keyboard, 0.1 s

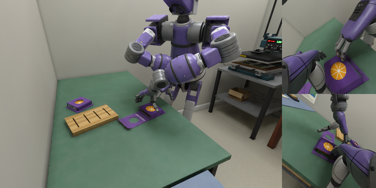R 136 461 847, -4 100 -2, -87 -5 -49, 96, tips 15 -24 117, 21 117 118, 4 117 119, -13 118 115. L 41 445 752, 3 100 -3, 61 -4 -79, 96, tips 15 31 112, 21 -124 112, 4 -125 113, -12 -125 109. Base. Camera 491, 0 44 90, 100 0 0

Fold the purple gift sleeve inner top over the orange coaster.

L> a2 f9 w2
